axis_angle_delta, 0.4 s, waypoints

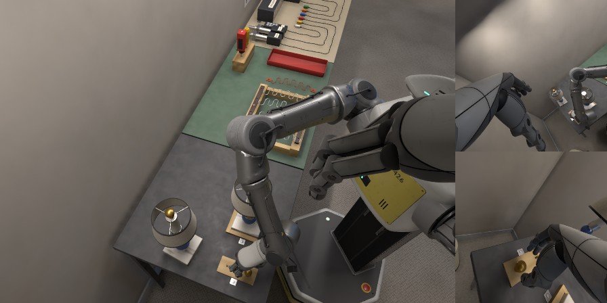R 527 46 841, 0 0 -100, 100 -6 0, 50, tips 13 18 134, 25 83 136, 7 84 135, -10 44 72. L 485 205 1665, 0 0 -100, -70 71 0, 104, tips 9 10 133, 25 -112 135, 6 -113 135, -11 -113 131. Base. Camera 666 278 1915, -17 -55 -82, -95 32 -1

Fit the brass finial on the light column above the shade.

right position: 0.0 0.0 -1.0; rotation: 0.37 0.20 -0.91 0.1; gripper: 4.6; thumb: 0.0 0.3 0.0; index: 0.0 -0.4 0.0; middle: 0.0 -0.3 0.0; ring: 0.0 -0.1 -0.1
left position: 0.0 0.1 0.0; rotation: 0.94 -0.33 -0.10 0.2
base: 0.0 0.0 0.0
